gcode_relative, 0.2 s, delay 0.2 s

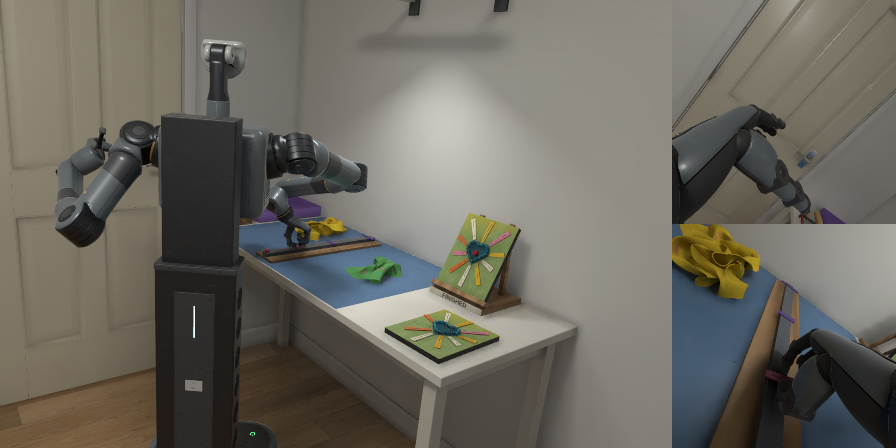R 524 -207 31, 1 -2 -100, 40 -92 2, 1, tips 17 32 107, 25 56 109, 6 44 67, -13 40 60. L 366 422 380, 91 -40 -12, -41 -90 -11, 96, tips 17 13 122, 29 -106 123, 6 -107 125, -18 -107 121. Camera -1472 -352 683, 96 0 -27, 3 -100 8

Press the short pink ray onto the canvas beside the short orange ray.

T1 G91 G1 X-23.0 Y-24.3 Z12.4 A0.3 B-4.7 C-8.5 S0.0
T1 M100 (middle) 0.0 1.0 -1.3
T1 M100 (ring) -0.1 0.8 -1.6
